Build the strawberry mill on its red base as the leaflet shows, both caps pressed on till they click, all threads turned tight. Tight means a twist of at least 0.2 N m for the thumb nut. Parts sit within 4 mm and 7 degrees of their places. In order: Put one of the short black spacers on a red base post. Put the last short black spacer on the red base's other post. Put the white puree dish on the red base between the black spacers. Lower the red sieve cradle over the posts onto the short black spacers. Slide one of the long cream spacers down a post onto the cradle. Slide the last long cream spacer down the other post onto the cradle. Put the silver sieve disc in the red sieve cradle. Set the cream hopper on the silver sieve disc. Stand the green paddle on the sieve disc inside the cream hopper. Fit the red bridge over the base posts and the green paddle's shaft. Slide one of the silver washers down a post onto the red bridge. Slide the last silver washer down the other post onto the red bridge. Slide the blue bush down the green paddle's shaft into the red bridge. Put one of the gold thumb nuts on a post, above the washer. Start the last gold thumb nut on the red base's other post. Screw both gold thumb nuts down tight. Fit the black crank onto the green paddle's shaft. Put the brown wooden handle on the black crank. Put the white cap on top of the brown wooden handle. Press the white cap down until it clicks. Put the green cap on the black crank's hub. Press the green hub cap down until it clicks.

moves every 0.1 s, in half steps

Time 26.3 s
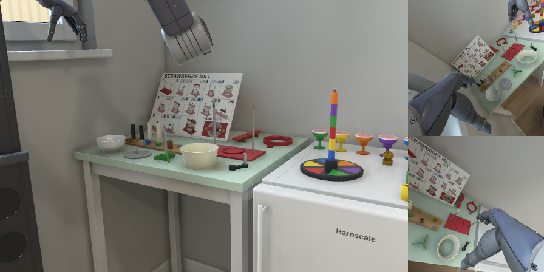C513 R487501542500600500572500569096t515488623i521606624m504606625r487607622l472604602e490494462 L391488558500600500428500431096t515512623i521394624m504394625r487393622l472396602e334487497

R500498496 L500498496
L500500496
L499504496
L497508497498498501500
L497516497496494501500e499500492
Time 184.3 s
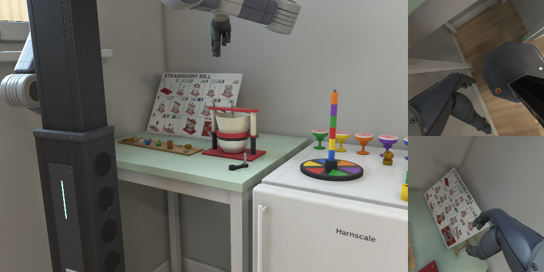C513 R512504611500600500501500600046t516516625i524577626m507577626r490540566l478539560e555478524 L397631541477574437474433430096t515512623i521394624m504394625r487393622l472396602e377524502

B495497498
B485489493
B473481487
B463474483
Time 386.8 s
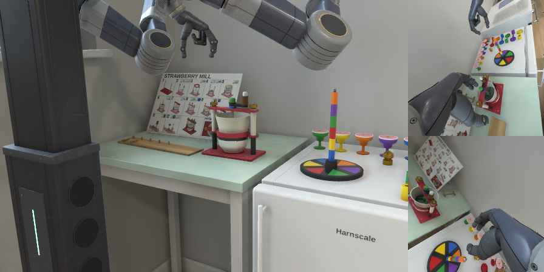C513 R581504526500600500513500599040t515519624i524575625m507574625r490540566l479539559e558498442 L495504557500600499401500486073t515497625i524409626m506409626r490460566l478461559e467501500

L497500499500502500500
L498500496
hold
hold
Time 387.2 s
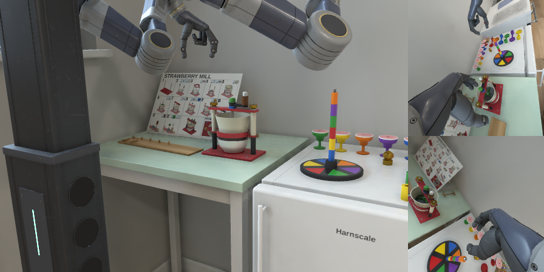C513 R581504526499600500513500599040t515519624i524575625m507574625r490540566l479539559e558498441 L495504556500600499401500487073t515497625i524409626m506409626r490460566l478461559e467501500

hold
hold
hold
hold
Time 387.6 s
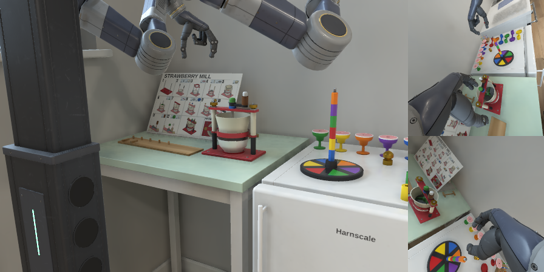C513 R581504526500600500513500599040t515519624i524575625m507574625r490540566l479539559e558498442 L495504557500600499401500487073t515497625i524409626m506409626r490460566l478461559e467501500

hold
hold
hold
hold
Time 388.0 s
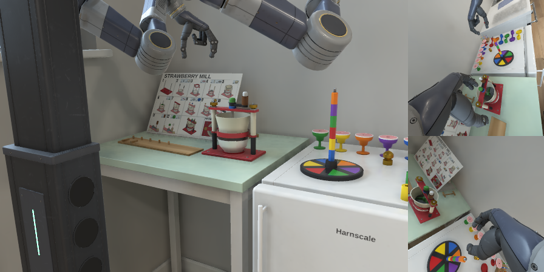C513 R581504526500600500513500599040t515519624i524575625m507574625r490540566l479539559e558498442 L495504557500600499401500487073t515497625i524409626m506409626r490460566l478461559e467501500

done
